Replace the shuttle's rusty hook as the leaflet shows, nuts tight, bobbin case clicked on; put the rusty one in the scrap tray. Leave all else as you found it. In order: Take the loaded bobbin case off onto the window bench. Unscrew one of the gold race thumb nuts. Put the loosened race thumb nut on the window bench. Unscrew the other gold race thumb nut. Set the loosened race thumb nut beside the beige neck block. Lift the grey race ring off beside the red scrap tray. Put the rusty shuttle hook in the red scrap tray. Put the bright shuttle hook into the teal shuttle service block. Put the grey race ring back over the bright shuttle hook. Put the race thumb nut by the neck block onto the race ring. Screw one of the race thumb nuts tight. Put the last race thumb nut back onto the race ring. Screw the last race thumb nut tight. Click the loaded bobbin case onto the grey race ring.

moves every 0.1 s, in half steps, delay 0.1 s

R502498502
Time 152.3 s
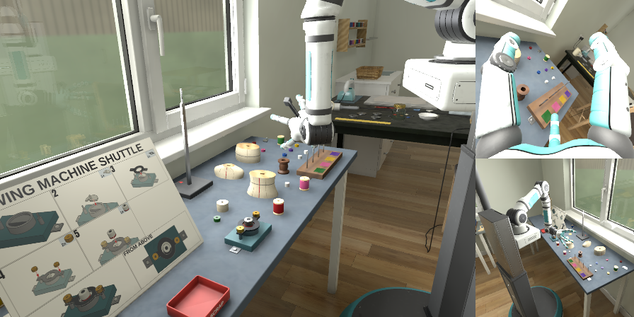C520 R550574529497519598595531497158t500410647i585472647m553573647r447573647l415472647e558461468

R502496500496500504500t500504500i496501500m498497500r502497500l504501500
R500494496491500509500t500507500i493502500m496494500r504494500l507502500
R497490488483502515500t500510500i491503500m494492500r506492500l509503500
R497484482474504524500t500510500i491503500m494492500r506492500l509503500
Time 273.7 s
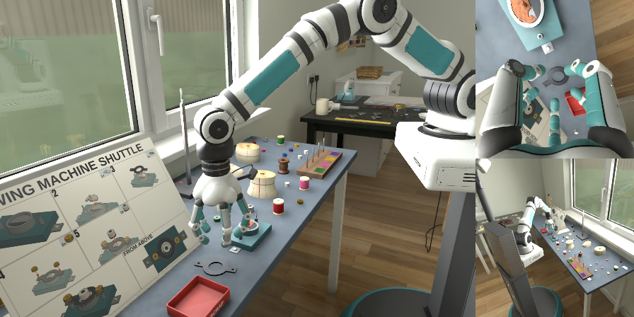C520 R489606420500600500470500405060t500462646i537488647m523531647r478531646l464488646e570491447

R556496580
R554498578
R549498573
R538498555
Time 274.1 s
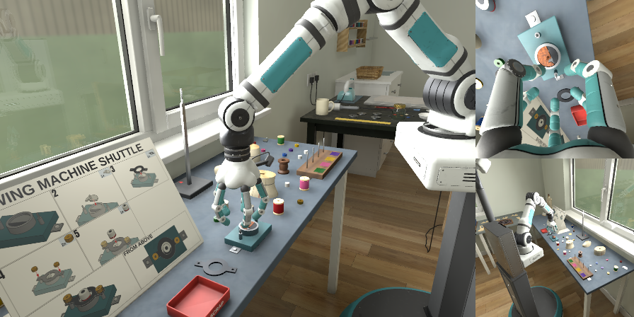C520 R501605439500600499470499405060t500462646i537488647m523530646r478531646l464488646e579478457

R525498534
R511498515
R504498506
R502498502
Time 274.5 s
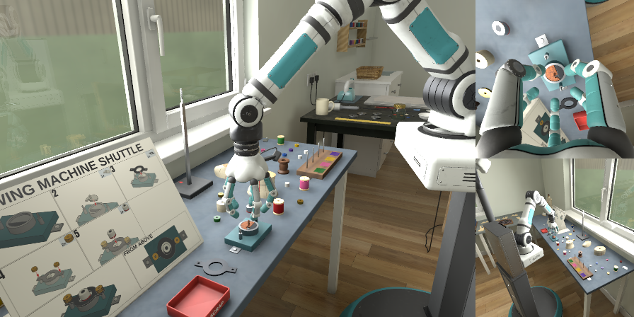C520 R504605444500600499470500405060t500462646i537488647m523530646r478531646l464488646e580476459

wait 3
Rt500503500i496501500m498498500r502497500l503501500
R502500502t500507500i493502500m496495500r504494500l506502500
R502504502t500510500i490503500m494492500r505492500l509503500
R502506502t500511500i489503500m493491500r506491500l511503500
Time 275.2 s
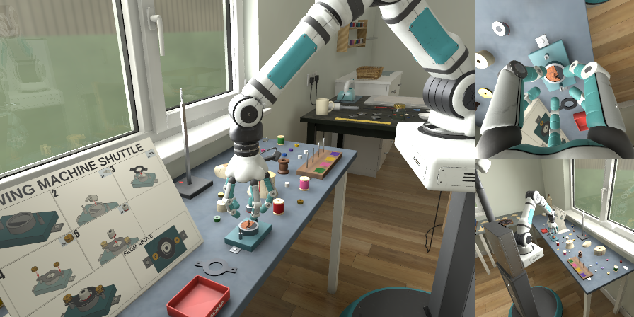C520 R504605444500600500470500405052t500467647i533490647m521528647r480528647l467489647e580476459

R502506500t500511500i489503500m493491500r507491500l511504500
R502506500t500511500i489503500m493490500r507490500l511504500
R502506502t500502499i497501499m498498499r501498499l502501499
R502506502t500505498i492503497m495494497r504494497l507502497
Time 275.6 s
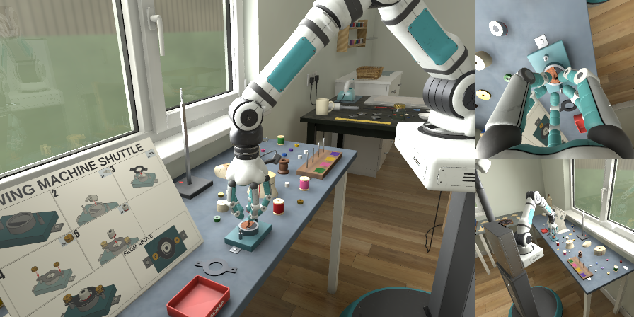C520 R504607443500600500470500405026t500480647i520493647m513517647r487517647l479493647e579477459

R504506502t500502500i497501500m498498500r502498500l502501500
R504506502t500503501i497501501m498497501l503501501
R502506502t500502501i498501501m499498501r501498501l502500501
R502506502i498501499m499498499r501498499l502500499
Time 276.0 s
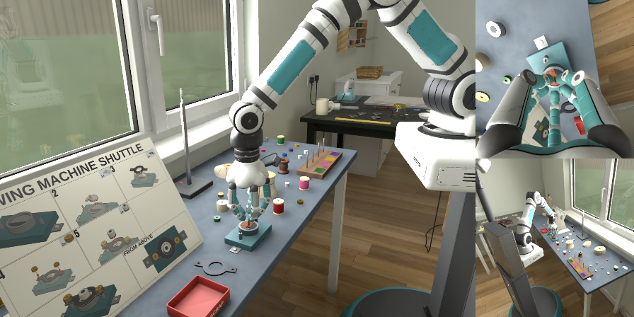C520 R504609444500600500470500405020t500483646i517494647m510514647r489515647l482494647e579477459

R502508502t500505498i493502497m496494497r504494497l507502497
R502510502t500500499i499500500m499500500r500501500l499500500
R502510500t500502499i496501499m498497499r502497499l503501499
R502510500t500498502i503499502m501502502r499501502l499500502
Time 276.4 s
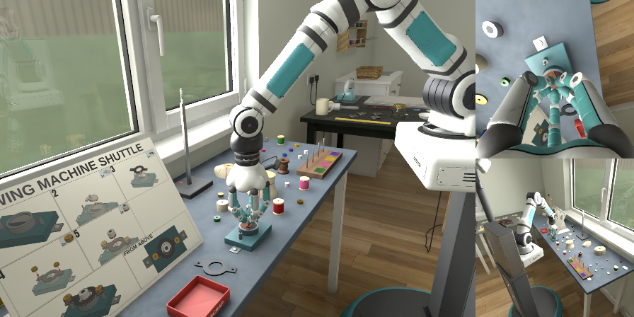C520 R504611444500600500470500405013t500485645i513496646m508511645r491512645l485495645e577479459

R502508502t500499501i502499501
R502504502
R502502502m501501500r500501500
hold
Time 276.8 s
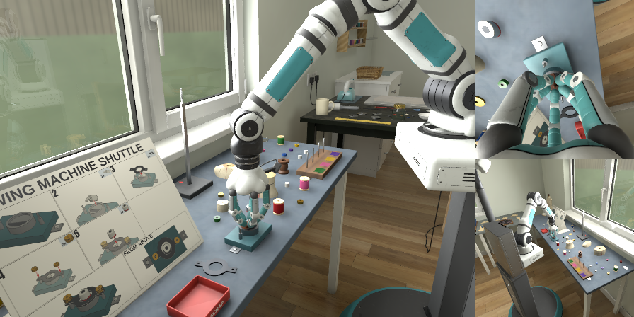C520 R504613444500600500470500405015t500484646i515495647m509512647r491513647l485495647e576480459

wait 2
Rt500503500i497501500m498497500r502497500l504501500
Rt500505500i495502500m497496500r503496500l505502500
Rl505502500
Rt500505500i495502500m497496500r503496500l506502500
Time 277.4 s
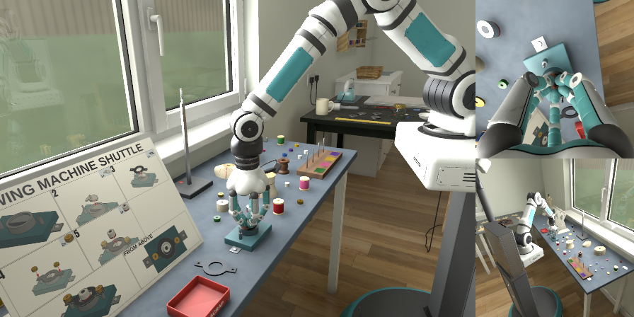C520 R504613444500600500470500405012t500487646i513495647m508511647r492511647l487496647e576480458

Rt500505500i494502500m497496500r503495500l507502500
Rt500505500i493502501m496495499r503495499l508502501
Rt500507499i492502501m495493501r505493501l508502500
Rt500505497i491503496m495493498r505493497l510503497
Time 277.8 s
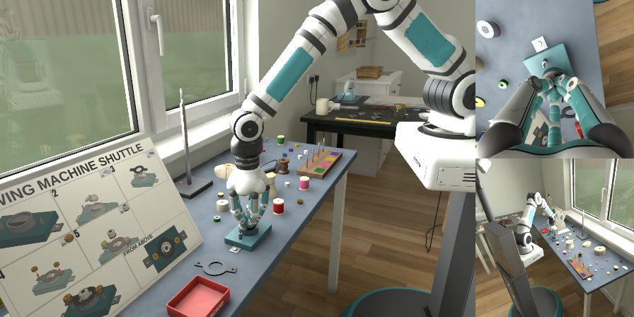C520 R504613444500600500470500405007t500489648i511497649m507509648r493510649l490497650e576480458

Rt500507496i491503493m495493494r505492494l511503495
Rt500509495i485505492m492489490r508488491l516505492
Rl516505492
Ri485504494
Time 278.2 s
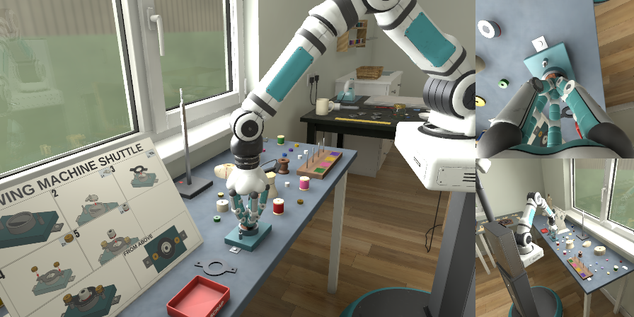C520 R504613444500600500470500405001t500492647i508498649m505507648r495507649l492498651e576480458

Rr508489493l516505492
R502496502m493490493
R502494502i485503492
R502486500r509490493l516504492
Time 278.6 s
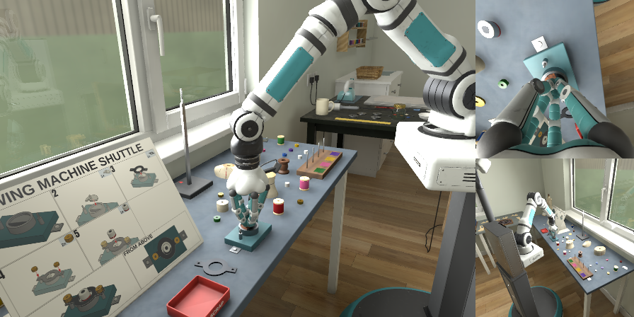C520 R504613444500600500470500405001t500493647i508498651m506507648r495507649l493499650e576480458

R502472500i484503492m492491493
R502458502
R502446502l516503492
R502448502i484504491l516502492
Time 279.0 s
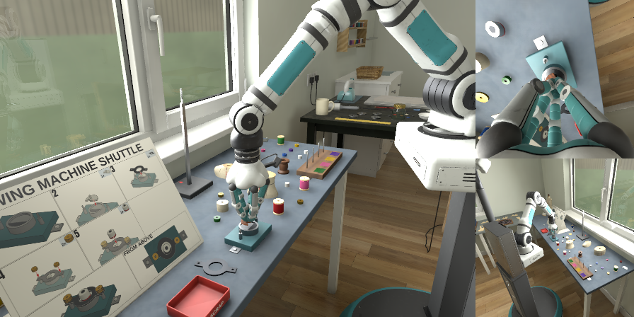C520 R504606444500600500470500405001t500493647i508498651m506508648r496508649l494499650e580476459

R502460500r507489493
R502476502m492491494
R502488502i483504491
R502496502
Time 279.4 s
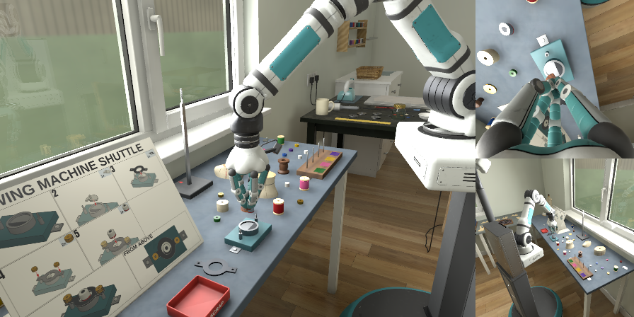C520 R504599444500600500470500405001t500493647i508498651m506508648r496508649l493500650e583473460

Rl517501492
Ri483505491
Rr507490493
Rm492492494l516501492
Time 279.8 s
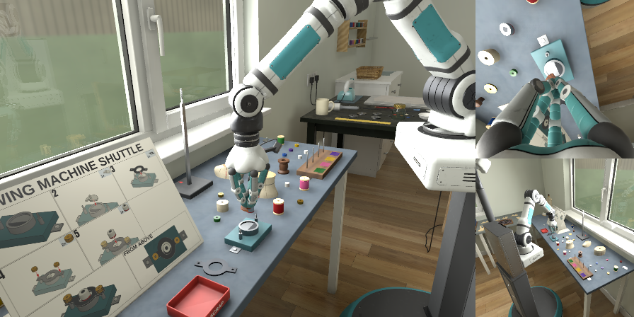C520 R504599444500600500470500405001t500493647i508498651m506508649r496508649l494499650e583473460

hold
Rr507490494
R500496498498500504500i482505490
R497494490499500508500l516500492
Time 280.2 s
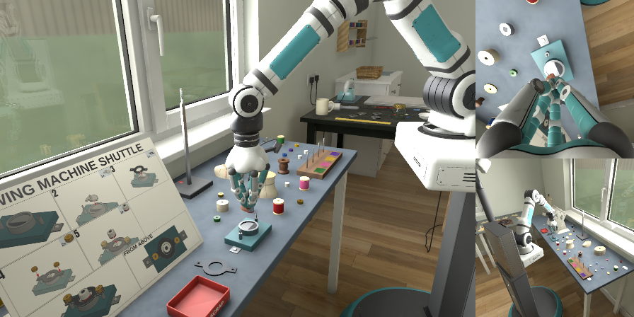C520 R504599444500600500470500405001t500493647i508498651m506508649r496508649l494500650e583473460

R492490476495500514500l517499492
R487484463492500523500i482505490
R485480455492500529500
R482480449490500531500i482506490
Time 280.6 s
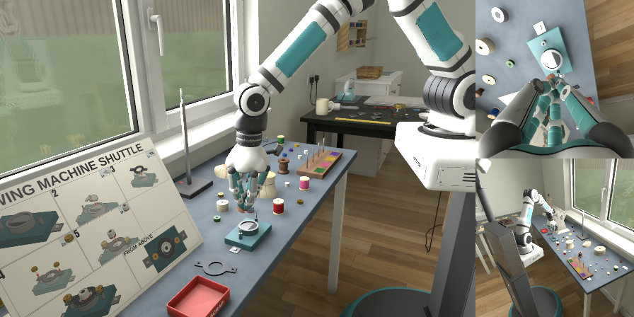C520 R502598438490599496470493405001t500493647i508498651m506508649r496508649l494499650e586471459

R480482443488500531500
R478482441488500529500r507490494
R473486436490500525500
R471492426491500517500
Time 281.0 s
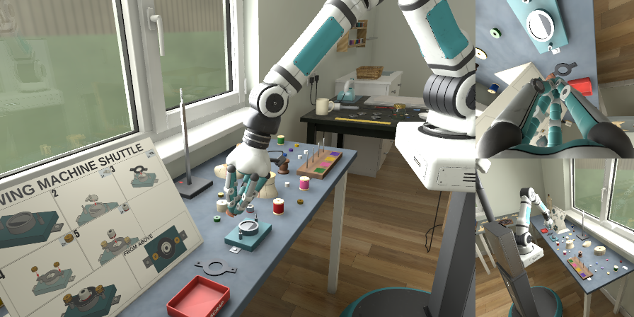C520 R497594426467594489473479406001t500493647i508498651m506508649r496508650l494499650e591468456

R466500418491500511500
R464504416492498505500
R464510414496498496500
R464518414499498490500r507491494l517499492
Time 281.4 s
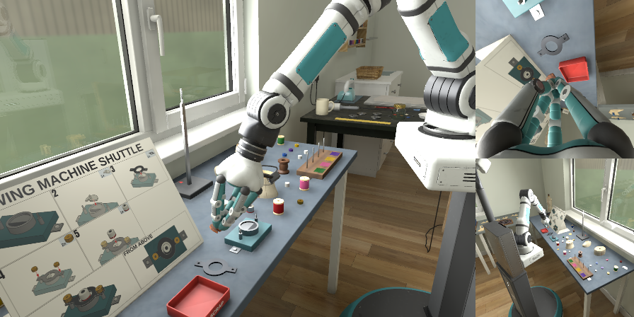C520 R488594408460590483476472407001t500493647i508498651m506508649r496508650l494499650e587473449

R466524420503500486500
R467526426505500482500
R474522440505500484500
R483514459503500488500
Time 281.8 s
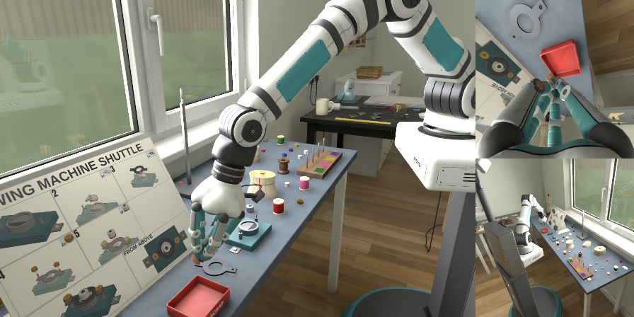C520 R481599389470594485473477407001t500493647i508498651m506508649r496508650l494499650e577487439

R492504476
R499500492
hold
hold
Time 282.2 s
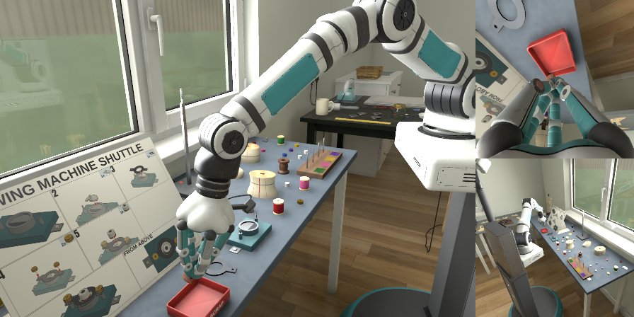C520 R478602383475596487472480406001t500493647i508498651m506508649r496508650l494499650e573494435

hold
hold
R502504504502498496500
R504512506503498492500
